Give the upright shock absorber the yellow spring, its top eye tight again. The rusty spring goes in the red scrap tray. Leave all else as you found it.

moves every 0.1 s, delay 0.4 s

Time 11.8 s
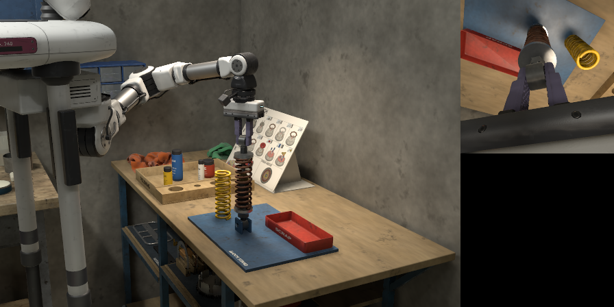C515 R515601638500600500405500531021e437557682

R500499500500440499500e497497500
R500499500500440499500e498503502
R500499500500440499500e499499500
R500499501500440499500e499502501
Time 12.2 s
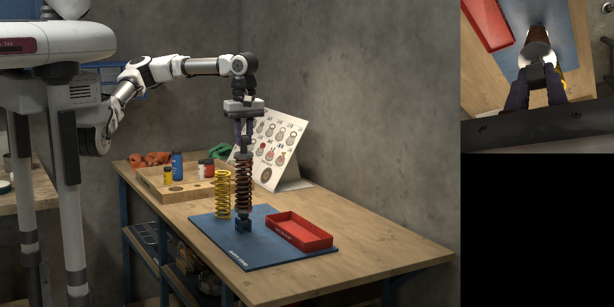C515 R515601638499600500414499449021e435550680

R500499501500440499500e497496499
R500499501500440499500e499501501
R500499501500440499500e498496499
R500499501500440499500e500503501
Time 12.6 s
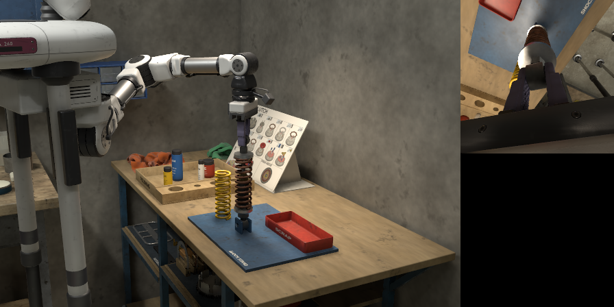C515 R515601638499600500480500402021e436551680

R500499501500439499500e499499500
R500499501500439499500e502504501
R500499501500440499500e499497499
R500499501500440499500e499500500
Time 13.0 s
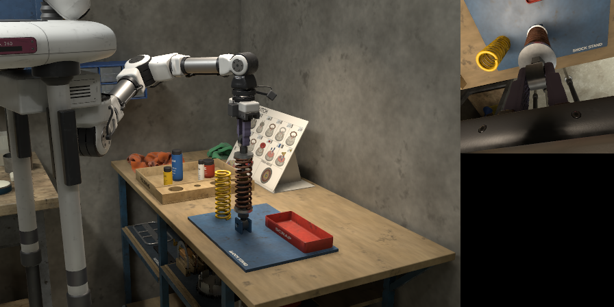C515 R515601638499600500559500419021e435550680

R500499501500440499500e498497499
R500499501500440499500
R500499501500444499522
R500499501500463499500e495488496
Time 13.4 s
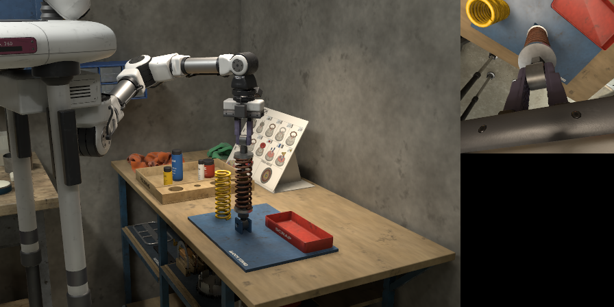C515 R515601638499600500600501490021e436550680

R500499501500484499500
hold
hold
hold
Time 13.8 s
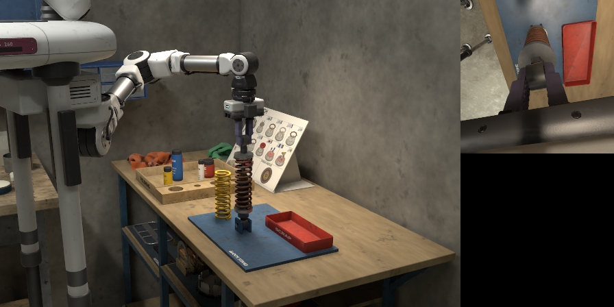C515 R515601638499600500577501564021e434546678

R500501499501504500500
R500501500501524500500
R500500500500545500500
R500500500500557501500
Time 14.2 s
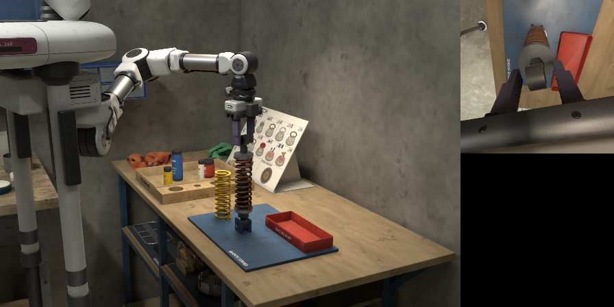C515 R515600638500600500572500569043e434546678

R500500500500559501500e507524508
R500501500501560500500
R500500500500560500500
R499500500501560500500
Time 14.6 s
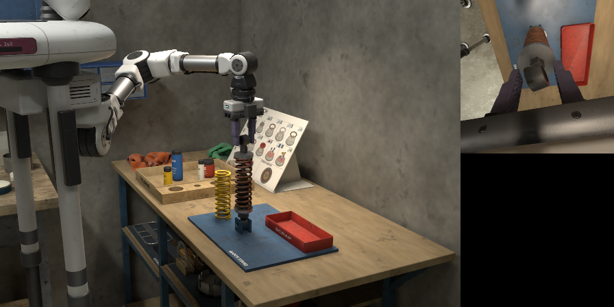C515 R515600638500600500594500535043e435551680

R500500500501560500500e502505501
R500501500501560501500
R500500500501560501500e500497499
R500500500500560500500e499497499
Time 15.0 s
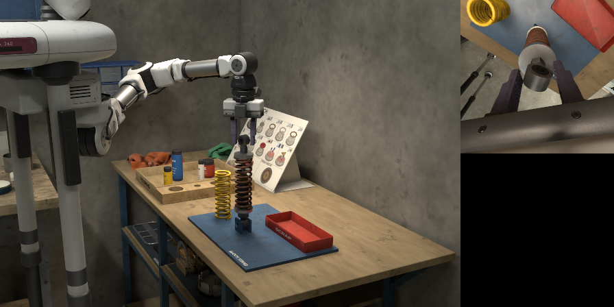C515 R515600638500600500589500454043e438559682

R500499501500560500500
R500500500500560501500e499499500
R500501500500560501500
R500500500501560500500e499498500
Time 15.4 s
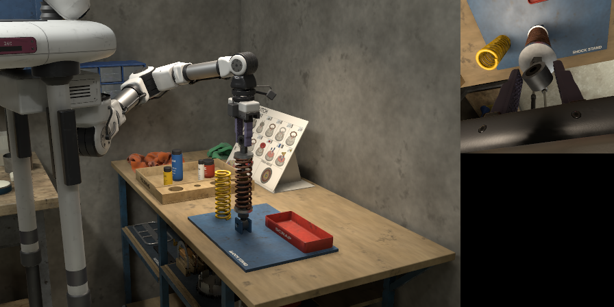C515 R515601638500600501525501403043e438559682

R500500499500560500500e500500500
R500499500501560500500e500499500
R500500500500560501500e500497499
R500500500500560501500
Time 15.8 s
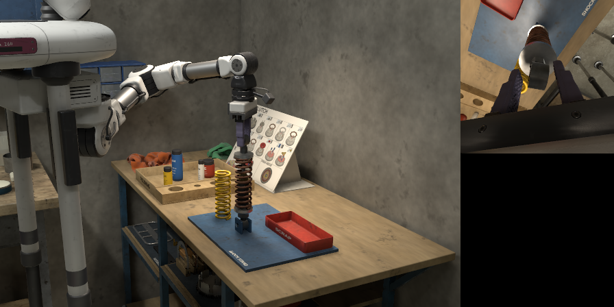C515 R515601638500600500444500417043e438560682

R500500500500560500500e499497499
R500500500500560500500
R500500501501560500500e501502500
R500500500501560500500e500499500
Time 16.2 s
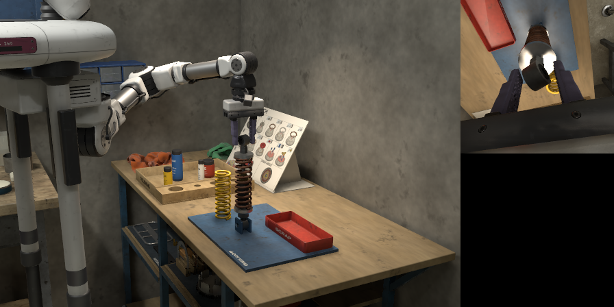C515 R515600638500600500401500486043e438559682

R500500500501560500500
R499500500501560501500e499496499
R500501500500560501500e501499499
R500499501501560500500
